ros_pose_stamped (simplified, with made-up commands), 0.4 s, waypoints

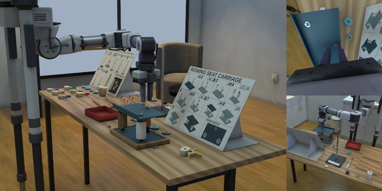R 521 -407 166, 0 1 -100, 100 10 0, 22. Base. Camera -299 -1731 539, 51 83 -23, 85 -52 0
pose: {position: {x: 0.5211, y: -0.4071, z: 0.1658}, orientation: {x: -0.673, y: -0.740, z: -0.003, w: 0.003}}
gripper: {position: 0.0222}
base: {forward: 0.0000, left: 0.0000, turn_left: 0.000}

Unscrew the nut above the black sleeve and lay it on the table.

pose: {position: {x: 0.5231, y: -0.4113, z: 0.1649}, orientation: {x: -0.691, y: -0.723, z: -0.001, w: 0.003}}
base: {forward: 0.0001, left: 0.0000, turn_left: 0.000}
